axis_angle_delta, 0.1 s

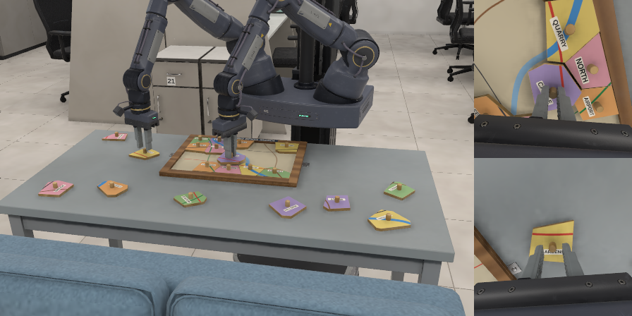R 439 -412 815, 0 0 -100, -17 -99 0, 29. L 404 -111 820, 0 1 -100, 96 -28 0, 12. Base. Camera 1714 516 1450, -83 -38 -41, -41 91 -2

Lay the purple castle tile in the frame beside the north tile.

right position: 0.1 0.0 -1.0
left position: 0.1 0.0 -0.9; gripper: 0.9
base: 0.0 0.0 0.0
